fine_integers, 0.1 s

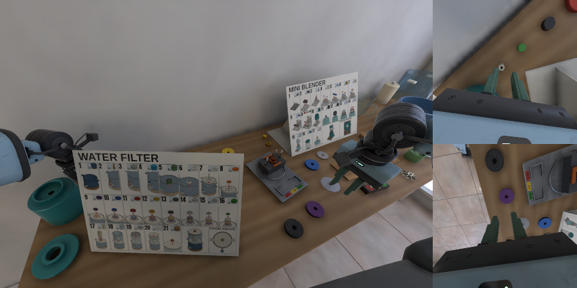R 383 -417 154, 0 0 -100, 96 26 0, 27. L 635 304 59, 15 -14 -98, -67 -74 0, 28. Base. Head -12 43. Camera 200 -18 561, 71 -16 -69, -21 -98 0
38252,-41680,15442,-19053,-24964,-79,2719,63474,30416,5860,28510,-10914,2920,2776,0,0,0,-2155,7553

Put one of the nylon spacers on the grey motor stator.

38254,-41679,15442,-19064,-24943,-54,2719,63623,30640,5604,28499,-10937,2913,2776,1,3,0,-2155,7554
